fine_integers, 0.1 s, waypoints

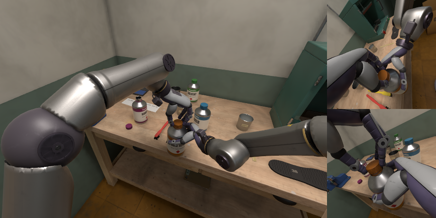R 491 -68 126, 30 81 -50, 94 -35 0, 75, tips 17 12 136, 28 108 139, 5 99 138, -16 101 134. L 487 -82 203, 1 1 -100, -21 98 1, 30, tips 16 -27 137, 24 -73 138, 6 -74 138, -13 -68 134. Camera 58 -4 580, 81 -4 -59, -4 -100 0
49080,-6813,12569,-18991,-13211,-10916,7505,1692,1185,13649,2770,10808,13901,550,9872,13788,-1630,10124,13389,48661,-8240,20347,-3377,31087,111,3009,1572,-2670,13698,2439,-7281,13811,550,-7376,13787,-1329,-6792,13375

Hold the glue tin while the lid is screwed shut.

49037,-6827,12625,-18990,-13231,-10870,6010,1997,4501,13071,2967,9876,14111,450,8459,13664,-1728,9708,13421,48609,-8254,20319,1939,31299,-2,1561,1680,-4401,13305,2339,-6178,13492,550,-6739,13575,-1384,-6896,13380
